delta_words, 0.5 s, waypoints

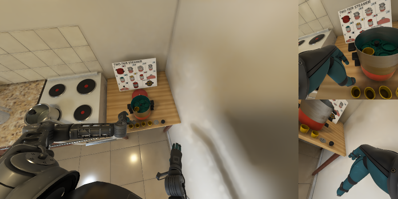R 165 763 -23, 20 98 8, 23 -13 96, 96, tips 15 -12 123, 21 106 124, 4 106 125, -13 107 122. L -164 776 230, 22 97 13, 50 0 -87, 31, tips 15 -15 124, 15 -78 126, 6 -44 74, -10 -40 66. Base. Head 25 63. Camera 1741, 0 89 45, 100 0 0

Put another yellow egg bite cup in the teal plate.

R right 0i500500500r500500500 L left 3 down 124 near 36 tipaway 0 open 1t500500500i500500500m500500500r500500500 B500500500
